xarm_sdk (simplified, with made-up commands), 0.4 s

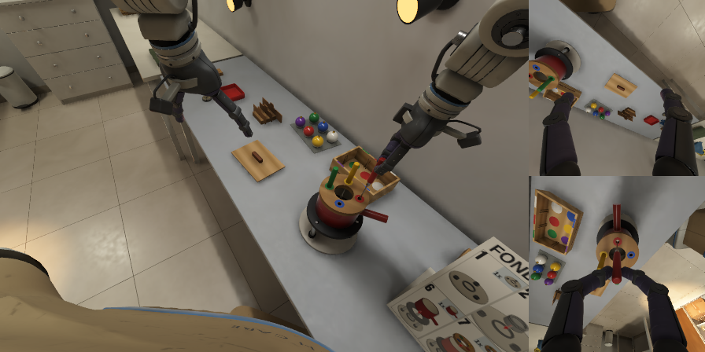R 472 -100 1116, 4 17 -98, -98 20 0, 9, tips 0 -13 146, 0 12 146. L 390 242 1192, 25 0 -97, -3 100 0, 126, tips 0 74 146, 0 -74 147. Base. Camera 90 27 1464, 60 21 -77, 34 -94 0
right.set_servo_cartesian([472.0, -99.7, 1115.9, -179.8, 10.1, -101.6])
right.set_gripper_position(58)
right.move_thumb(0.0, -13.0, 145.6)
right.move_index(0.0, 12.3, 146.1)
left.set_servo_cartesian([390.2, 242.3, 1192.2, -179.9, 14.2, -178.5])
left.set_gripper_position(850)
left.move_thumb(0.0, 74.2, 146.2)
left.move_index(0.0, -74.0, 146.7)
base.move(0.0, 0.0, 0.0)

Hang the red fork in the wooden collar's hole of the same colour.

right.set_servo_cartesian([471.2, -100.1, 1106.8, -179.8, 10.1, -101.7])
right.set_gripper_position(0)
right.move_thumb(0.0, -1.0, 140.4)
right.move_index(0.0, -6.1, 137.3)
left.set_servo_cartesian([390.2, 242.3, 1192.3, -179.9, 14.2, -178.5])
left.move_thumb(0.0, 74.5, 146.3)
left.move_index(0.0, -74.1, 146.7)
